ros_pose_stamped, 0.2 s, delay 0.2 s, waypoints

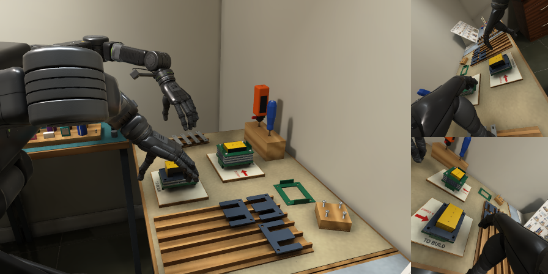R 439 -63 91, 0 0 -100, 100 0 0, 96, tips 16 -24 117, 21 94 125, 4 98 125, -13 117 116, -28 112 97. L 468 223 124, 5 -6 -100, -53 85 -8, 96, tips 15 19 119, 21 -113 120, 4 -113 122, -13 -114 118, -28 -111 98. Base. Camera 455 -765 529, 10 90 -42, 99 -11 0
right_pose: {position: {x: 0.4388, y: -0.0627, z: 0.0911}, orientation: {x: 0.707, y: 0.707, z: 0.001, w: 0.002}}
right_gripper: {position: 0.0960}
right_thumb: {thumb_x: 0.0155, thumb_y: -0.0238, thumb_z: 0.1172}
right_index: {index_x: 0.0211, index_y: 0.0935, index_z: 0.1255}
right_middle: {middle_x: 0.0044, middle_y: 0.0982, middle_z: 0.1254}
right_ring: {ring_x: -0.0126, ring_y: 0.1171, ring_z: 0.1155}
right_little: {little_x: -0.0280, little_y: 0.1119, little_z: 0.0969}
left_pose: {position: {x: 0.4678, y: 0.2230, z: 0.1239}, orientation: {x: -0.275, y: 0.961, z: -0.035, w: 0.015}}
left_gripper: {position: 0.0960}
left_thumb: {thumb_x: 0.0149, thumb_y: 0.0192, thumb_z: 0.1188}
left_index: {index_x: 0.0212, index_y: -0.1130, index_z: 0.1204}
left_middle: {middle_x: 0.0036, middle_y: -0.1132, middle_z: 0.1216}
left_ring: {ring_x: -0.0126, ring_y: -0.1140, ring_z: 0.1177}
left_little: {little_x: -0.0282, little_y: -0.1105, little_z: 0.0980}
base: {forward: 0.0000, left: 0.0000, turn_left: 0.000}

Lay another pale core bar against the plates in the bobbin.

right_pose: {position: {x: 0.4390, y: -0.0623, z: 0.0914}, orientation: {x: 0.709, y: 0.705, z: 0.000, w: 0.003}}
right_thumb: {thumb_x: 0.0155, thumb_y: -0.0237, thumb_z: 0.1172}
right_index: {index_x: 0.0210, index_y: 0.0937, index_z: 0.1255}
right_ring: {ring_x: -0.0126, ring_y: 0.1171, ring_z: 0.1151}
right_little: {little_x: -0.0283, little_y: 0.1135, little_z: 0.0964}
left_pose: {position: {x: 0.4668, y: 0.2792, z: 0.0760}, orientation: {x: -0.138, y: 0.990, z: -0.035, w: 0.008}}
left_thumb: {thumb_x: 0.0157, thumb_y: 0.0195, thumb_z: 0.1186}
left_index: {index_x: 0.0211, index_y: -0.1131, index_z: 0.1204}
left_middle: {middle_x: 0.0036, middle_y: -0.1134, middle_z: 0.1216}
left_ring: {ring_x: -0.0126, ring_y: -0.1142, ring_z: 0.1177}
left_little: {little_x: -0.0283, little_y: -0.1113, little_z: 0.0977}
base: {forward: -0.0006, left: 0.0001, turn_left: 0.000}
